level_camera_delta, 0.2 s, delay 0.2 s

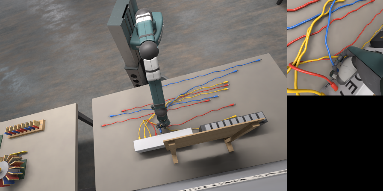R -98 1144 287, -54 75 -39, 76 63 16, 0, tips 18 39 106, 19 55 108, 6 45 63. Base. Camera 2004, -17 89 43, 98 18 0

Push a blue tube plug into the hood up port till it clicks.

R501498497501498500500t500506497i501494496 B500500500
